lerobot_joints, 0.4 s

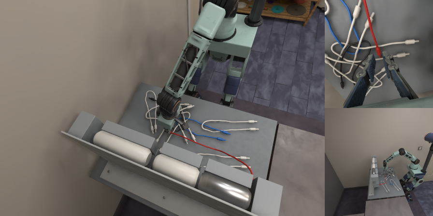R joints -11 47 -22 92 14 43 79, 568 -75 88, -1 -11 -99, 100 -5 0, 21. Torso joints 356. Base. Camera 858 149 948, -38 -30 -87, -40 90 -14
{"j1.pos": -10.8, "j2.pos": 47.4, "j3.pos": -21.8, "j4.pos": 92.1, "j5.pos": 13.5, "j6.pos": 43.4, "j7.pos": 78.6, "grip.pos": 15, "t1.pos": 356.3, "forward.pos": 0.0, "left.pos": 0.0, "turn_left.pos": 0.0}

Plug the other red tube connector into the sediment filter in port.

{"j1.pos": -10.7, "j2.pos": 48.1, "j3.pos": -21.6, "j4.pos": 92.5, "j5.pos": 13.6, "j6.pos": 42.1, "j7.pos": 78.4, "grip.pos": 15, "t1.pos": 356.3, "forward.pos": 0.0, "left.pos": 0.0, "turn_left.pos": 0.0}
